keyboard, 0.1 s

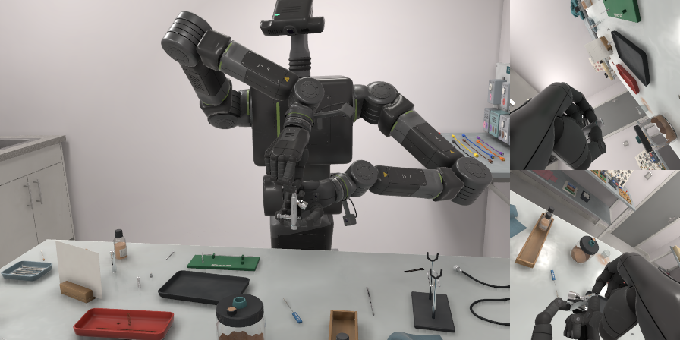R 66 285 933, -5 100 -6, -45 -7 -89, 0, tips 18 36 106, 19 54 109, 7 44 68, -10 41 60, -21 40 55. L 63 351 925, -37 22 -90, 92 0 -38, 0, tips 18 -35 106, 19 -55 108, 7 -45 62, -11 -43 55, -23 -42 51. Base. Camera 502, -1 24 97, 100 4 0

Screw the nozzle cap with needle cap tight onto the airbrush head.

R> q3 L> d1
